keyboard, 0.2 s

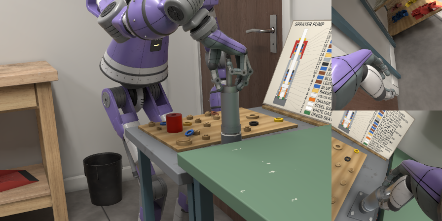R 139 181 1023, 0 100 0, 98 0 21, 30, tips 14 23 124, 24 69 126, 6 69 126, -10 40 66. L 271 687 1701, 0 100 0, -61 0 79, 34, tips 15 -22 124, 21 -72 125, 4 -71 126, -12 -72 122. Base. Camera 1121, -2 22 97, 100 7 0

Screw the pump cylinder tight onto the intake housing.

R> e16 x17 thumb 2 15 -4 index -1 -6 -2 middle 0 -5 -2 ring 0 0 -3
